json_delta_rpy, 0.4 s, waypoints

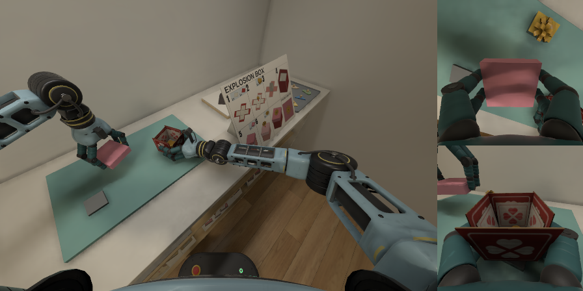R 522 195 847, 34 92 -17, 94 -35 0, 72, tips 19 -42 131, 19 45 132, -19 46 132, -19 -42 132. L 431 364 901, 1 4 -100, 94 -35 0, 78, tips 19 48 131, 19 -47 132, -19 -47 132, -19 48 132. Base. Camera 131 2 1283, 66 0 -75, 0 -100 0

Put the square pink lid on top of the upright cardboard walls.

{"right": {"position": {"x": 0.0, "y": 0.0, "z": -0.4}, "rotation": {"roll": 0.0, "pitch": -0.1, "yaw": 0.0}, "grip": 0.51, "thumb": {"thumb_x": 0.0, "thumb_y": 9.2, "thumb_z": 0.0}, "index": {"index_x": 0.0, "index_y": -15.0, "index_z": -1.0}, "middle": {"middle_x": 0.0, "middle_y": -20.5, "middle_z": -1.2}, "ring": {"ring_x": 0.0, "ring_y": 22.8, "ring_z": -2.2}}, "left": {"position": {"x": 58.9, "y": -126.9, "z": 29.0}, "rotation": {"roll": 3.0, "pitch": -1.5, "yaw": -1.8}, "grip": 0.57, "thumb": {"thumb_x": 0.0, "thumb_y": -9.4, "thumb_z": 0.6}, "index": {"index_x": 0.0, "index_y": 15.8, "index_z": 0.0}, "middle": {"middle_x": 0.0, "middle_y": 16.2, "middle_z": -0.2}, "ring": {"ring_x": 0.0, "ring_y": -17.0, "ring_z": -0.1}}}
